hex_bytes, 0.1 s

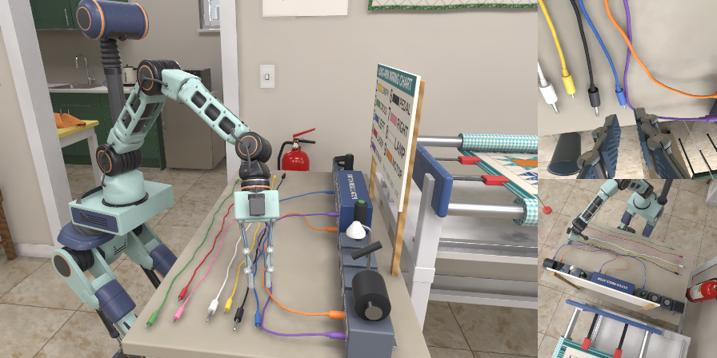R -23 459 634, 4 87 -49, 100 0 8, 21. Base. Camera 548, 0 35 94, 100 0 0

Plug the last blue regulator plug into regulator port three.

7EA7EC83F805800815D8E800800800
